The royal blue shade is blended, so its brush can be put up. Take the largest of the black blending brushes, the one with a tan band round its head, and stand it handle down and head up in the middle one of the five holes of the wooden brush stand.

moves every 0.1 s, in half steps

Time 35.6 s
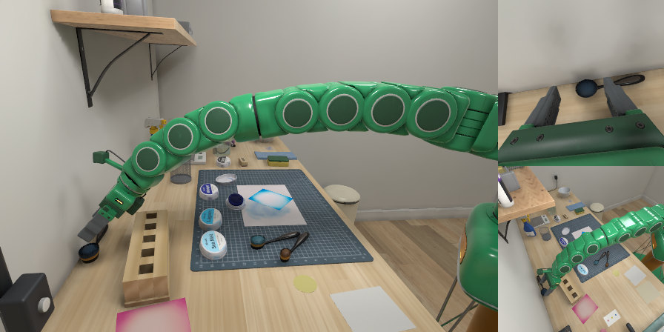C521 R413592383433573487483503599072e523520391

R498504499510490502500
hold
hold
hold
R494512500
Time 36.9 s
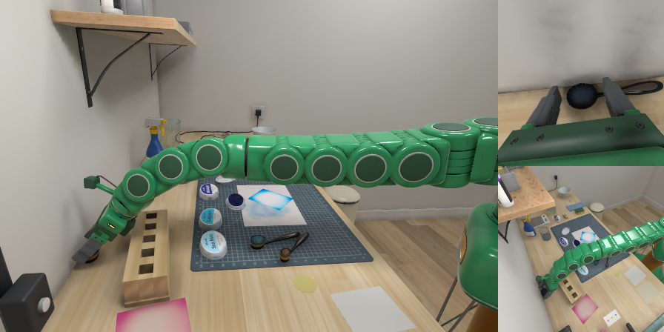C521 R407607383433573487480500598069e519547389

hold
hold
R501500498500500500460
R501500498500500500460
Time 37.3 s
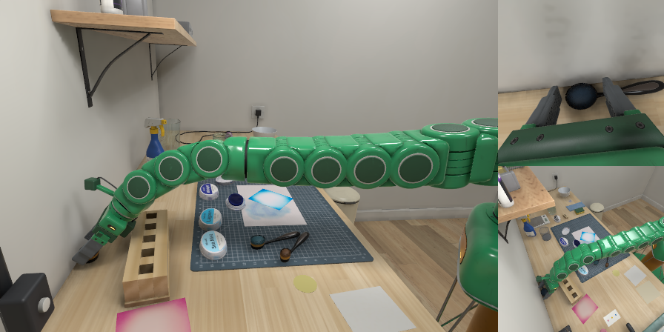C521 R407608383433573487480500598064e519548389

R500500500500500500460
R500500500500500500460
R500500500500500500490
R500500500500500500490
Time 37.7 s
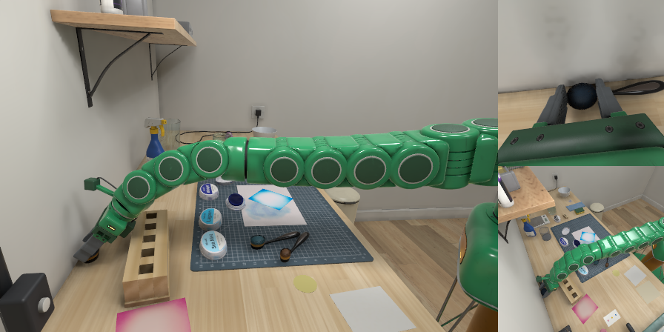C521 R407608383433573487480500598048e519548389

R500500500500500500490
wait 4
R504488500
R511472500
R519452496e511424483
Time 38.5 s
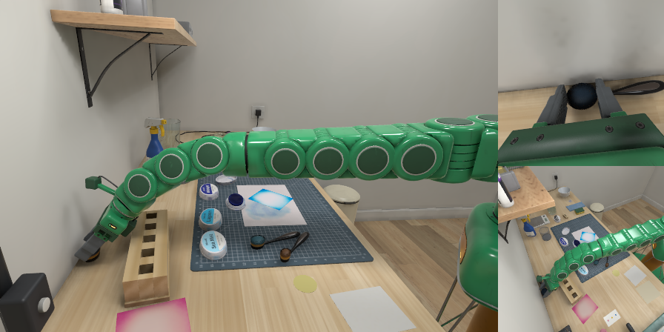C521 R408605383432572486480500598047e519541389

R527440491499500497500e516426474
R529428485489500496500e519420490
R532426484478498491500
R527424487471498491500
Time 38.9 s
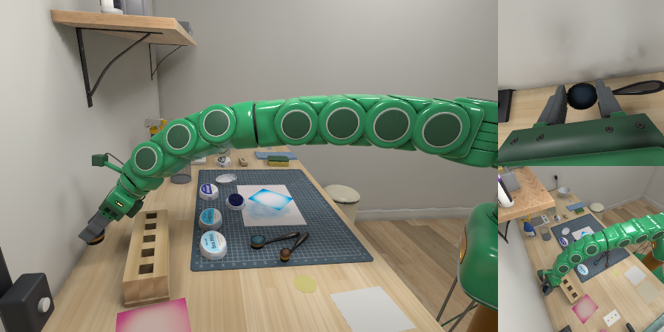C521 R414591381434572480480509598047e523523388

R523434490468498490500
R517434494465496491500
R517434496462496492500
R518438498462498492500
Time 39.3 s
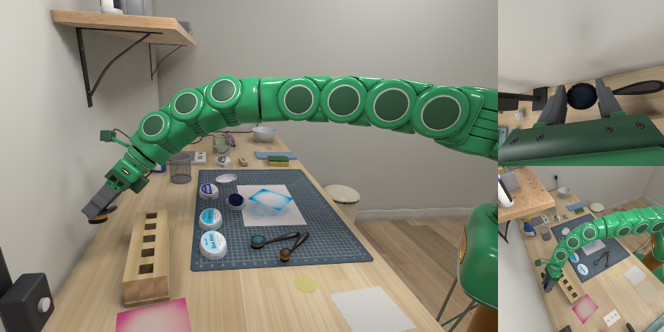C521 R419577379439569461481535592047e525515397

R520446499465498491500
R519450501465496491500
R518452503465496491500
R518454505462496492500
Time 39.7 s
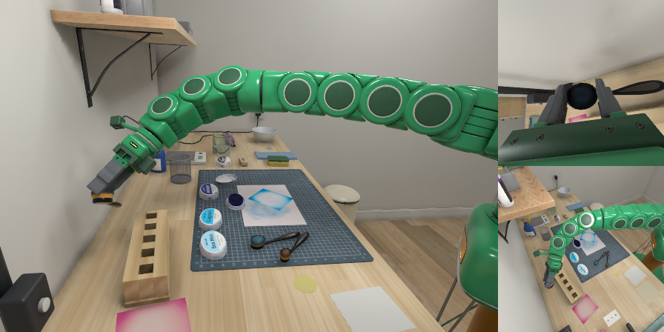C521 R423566379444561444483558579047e527514406

R516456504464496493500
R517462506464496493500
R516464508464498493500
R518470509464498493500
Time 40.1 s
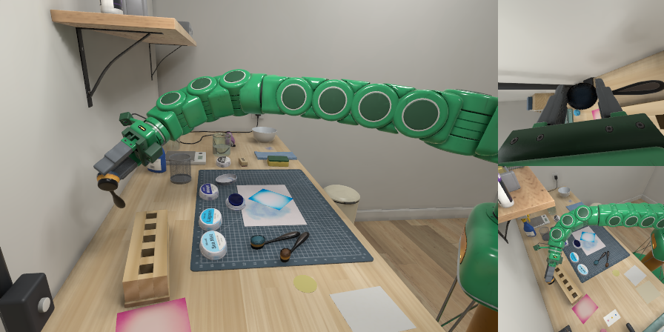C521 R427558380448547429486578561047e528517415

R517474513465498491500
R517480513465496491500
R517484513464496493500
R517490513462498492500
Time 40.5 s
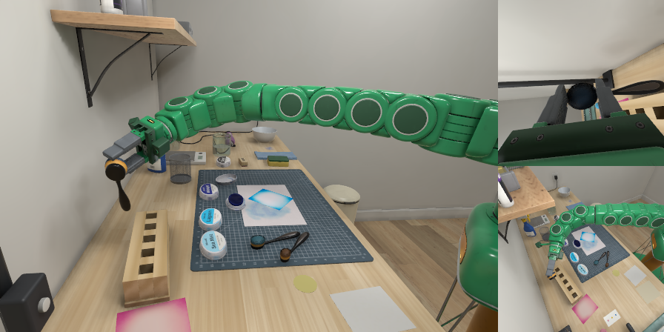C521 R430554382451530418491592538047e529523424

R516494515464498493500
R515498512466496493500
R513500511466496493500
R514508509471498493500
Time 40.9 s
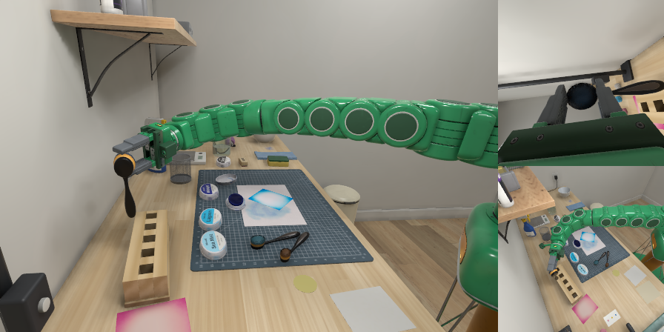C521 R433553385453510412497599513047e529532430

R514516503476498495500
R514522497486498497500
R512526490494498498500
R508516490
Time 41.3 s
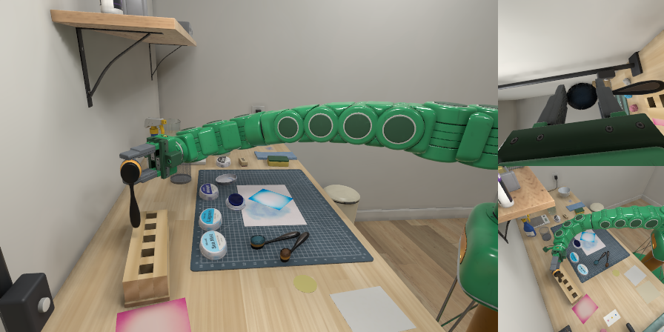C521 R436558385454501411500600501047e530537430

R503504497500500500500
hold
hold
R514502503
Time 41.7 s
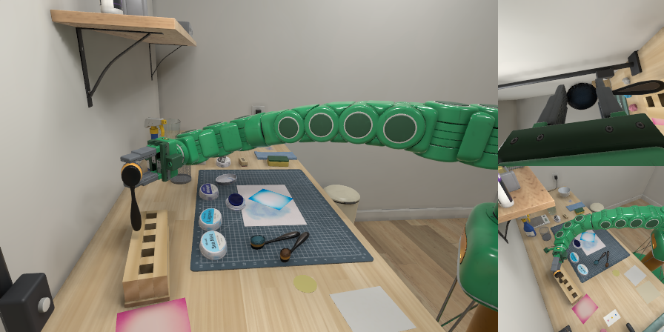C521 R436558384454501411500600501047e530537430

R528508506
R528518504
R520528503
R509534504
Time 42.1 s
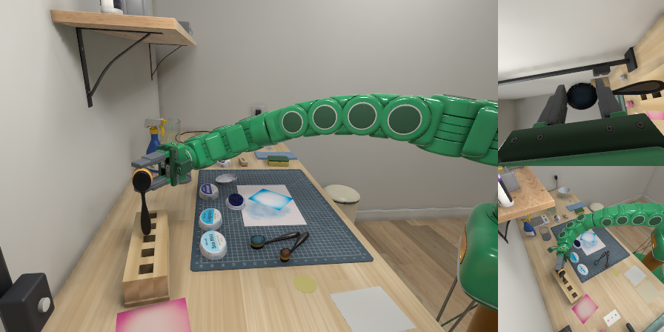C521 R442562385454500411500600501047e533534431

R503538503
R500534504
R497530507
R497528507
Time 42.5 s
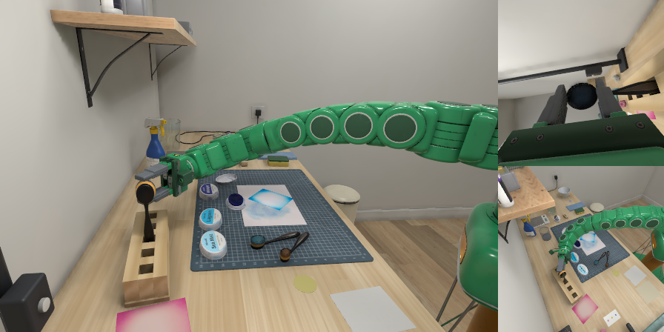C521 R442570386455501411500600501047e533541432

R500526506
R500522504
R499518504
R499514502
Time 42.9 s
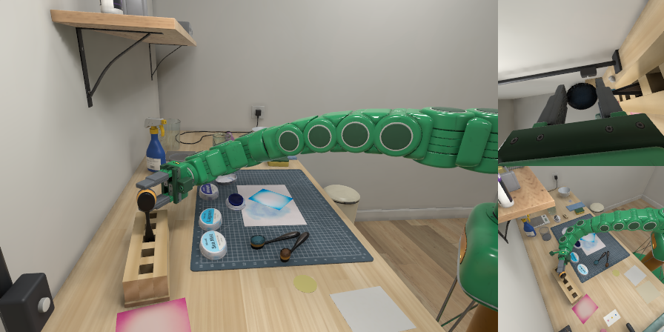C521 R442575387454501411500600501047e532546432

R499512502
hold
hold
hold
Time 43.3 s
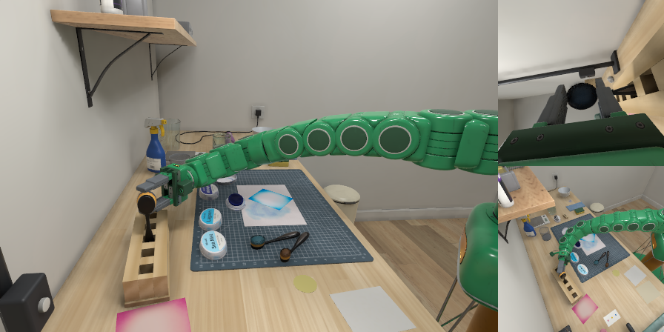C521 R442577388454500411500600501047e532548432

R500500500500500500520
hold
hold
hold
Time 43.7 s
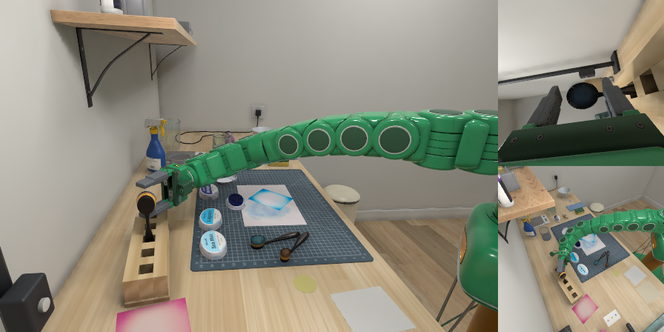C521 R442577388454500411500600501067e532548432

R505500508
R515500527
R524500548e518500526
R532498562e525502535
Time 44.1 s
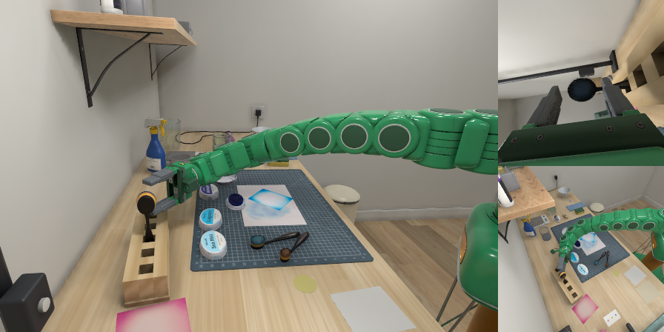C521 R445577394454500411500600501067e535548436

R533498560
R524498548
R515500529
R508500514
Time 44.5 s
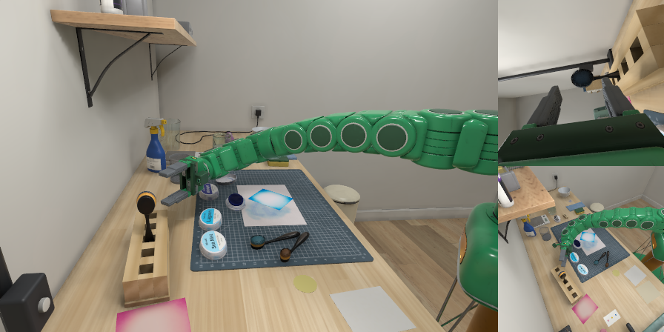C521 R450577404454501411500600501067e539548442

hold
hold
R510502495507500503503
R521506491518502505500
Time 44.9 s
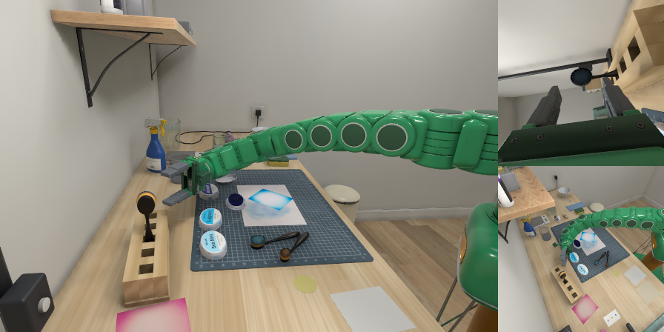C521 R451577404454502411499600503070e539546442

R522508487526504506500
R518510486533504508500
R516514487536502507500
R518514486536502507500
